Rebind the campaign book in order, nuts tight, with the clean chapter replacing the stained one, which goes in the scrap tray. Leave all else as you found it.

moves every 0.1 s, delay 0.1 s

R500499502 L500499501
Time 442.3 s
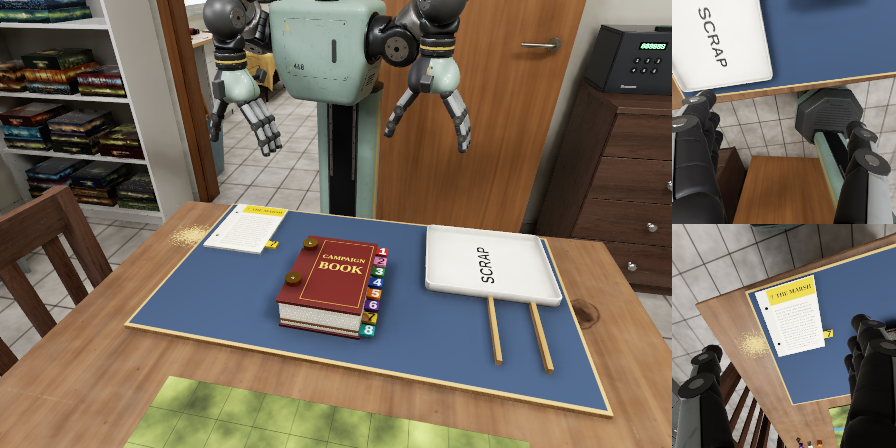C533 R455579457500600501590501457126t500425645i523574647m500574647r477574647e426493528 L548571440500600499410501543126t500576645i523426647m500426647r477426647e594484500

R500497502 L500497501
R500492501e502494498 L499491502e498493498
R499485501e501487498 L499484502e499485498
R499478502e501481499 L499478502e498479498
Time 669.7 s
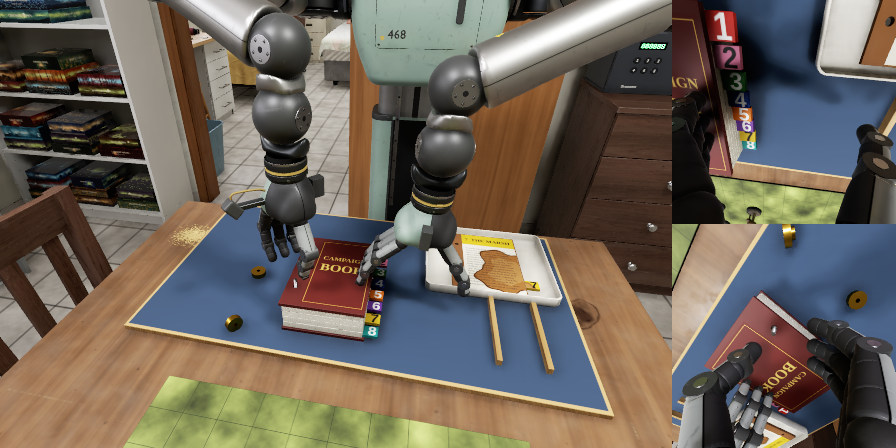C533 R485601382500600500446500584048t500466645i523533646m500532646r477533646e438500429 L535611379491600501597509479126t500585639i523419642m500418641r477418642e606506387

R451502509 Lr500499499
R457507508 Li500498500
R468514507 Lr500499499
R482523504 Li500499500
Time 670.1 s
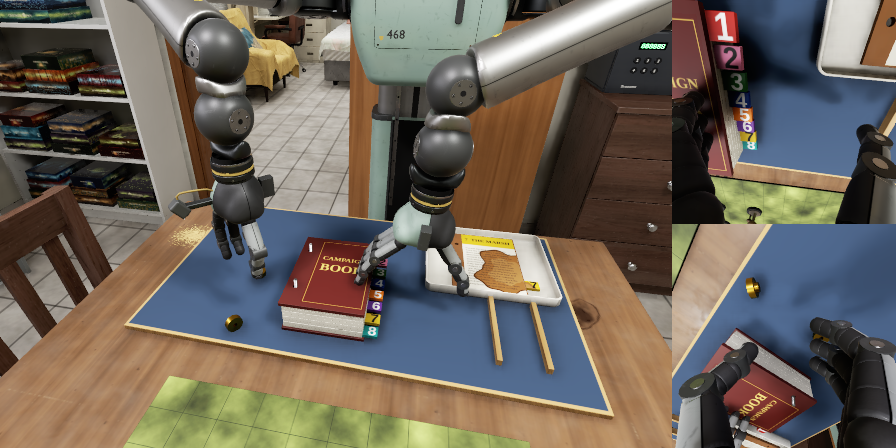C533 R466603385500600500446500584053t500464645i523534646m500534646r477534646e427501440 L534612379491600501597509479126t500585639i523417641m500416641r477417641e606506387

R494528501e503512495 Lr500499500
R500525501 Lm500501500
R501518501
R501510501 Li500501500m500501501
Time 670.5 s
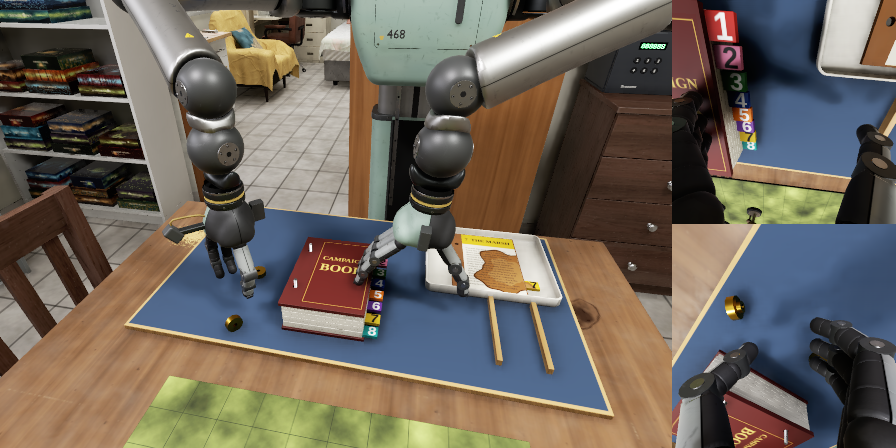C533 R463614386500600500446500584053t500464645i523534646m500534646r477534646e426506440 L534612379491600501597509479126t500585639i523416641m500416641r477416641e606506387

hold
hold
Lm500502501r500501500
hold
R500497495500498500500 Li500501501
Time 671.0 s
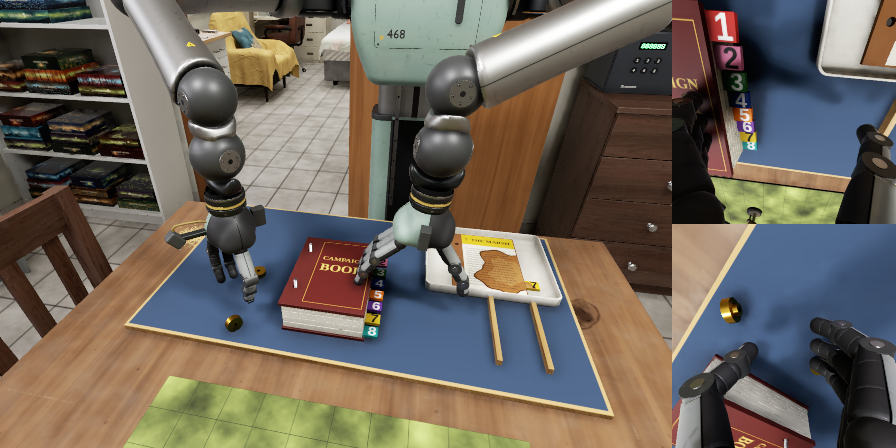C533 R463616386500600500446500584053t500464645i523534646m500534646r477534646e427507440 L534612379491600501597509479126t500585639i523416641m500416641r477416641e606506387

R498495488500496500500 Lr500501501
R496495477500496500500 Li500501501
R494497470500496500500
R495505475 Lm500502501
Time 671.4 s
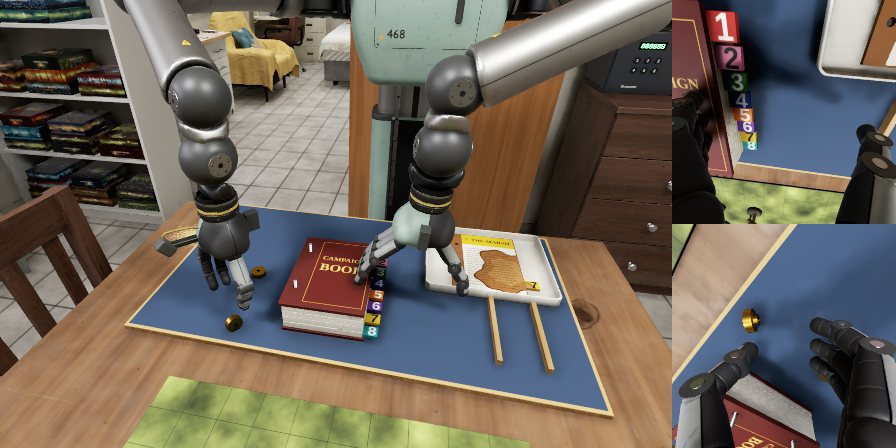C533 R461614378500600500442500581053t500464645i523534646m500534646r477534646e429507437 L534612379491600501597509479126t500585639i523417641m500417641r477417641e606506387

R497513488 Li500502500
R497512499
R496505505
R496501508
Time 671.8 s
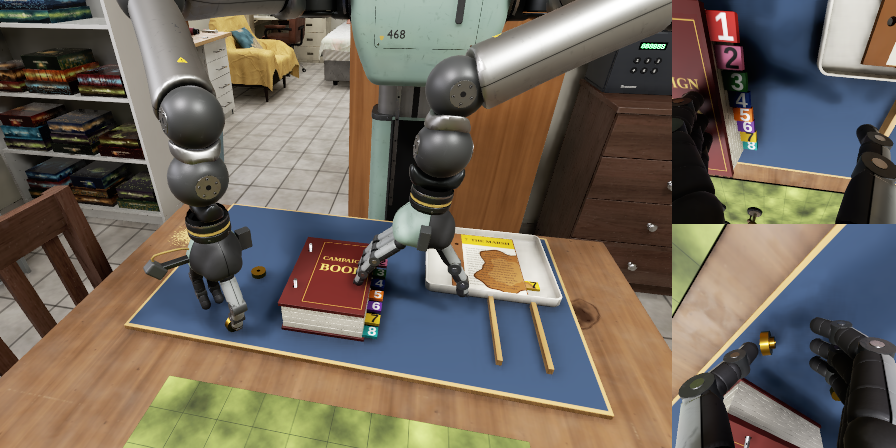C533 R459619373500600500441500580053t500464645i523534646m500534646r477534646e433509433 L534612379491600501597509479126t500585639i523417641m500417641r477417641e606506387

R496499509
R497495506 Li500501501
R499491503500501501500 Lm500502501
R504490497500503501500 Lr500501500
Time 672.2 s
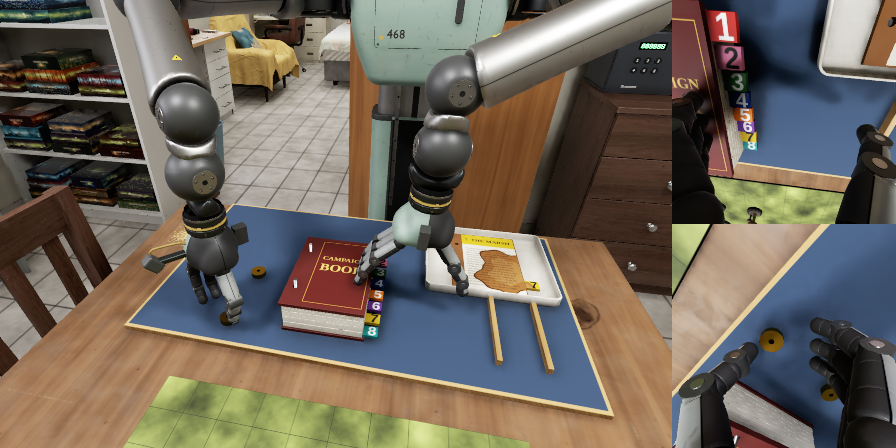C533 R457618376500600500441500581053t500464645i523534646m500534646r477534646e431509435 L534612379491600501597509479126t500585639i523417641m500417641r477417641e606506387

R508493491500505500500
R507496492500504500500
R504498498500502500500
Li500502501
